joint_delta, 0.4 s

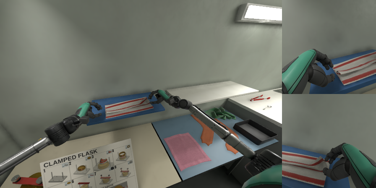R joints 23 48 -19 92 82 -22 -1, 615 -256 1183, 51 57 -65, 80 -5 59, 18, tips 15 30 125, 24 63 126, 6 63 125, -10 41 64, -21 39 60. L joints 50 49 -64 105 -2 -27 97, 589 68 1182, 51 -56 -66, -81 -4 -59, 17, tips 15 -30 124, 24 -62 126, 6 -63 126, -10 -40 64, -21 -39 59. Torso joints 451. Base. Head -17 28. Camera 88 -26 1538, 84 -25 -48, -29 -96 0

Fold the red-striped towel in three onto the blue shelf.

R386584628547661468401499t500501500i500500500m500500500r500499501l500500500 L495657511612527531542499t500499500i500500500m500501500r500500501l500500500 T499 B500500500
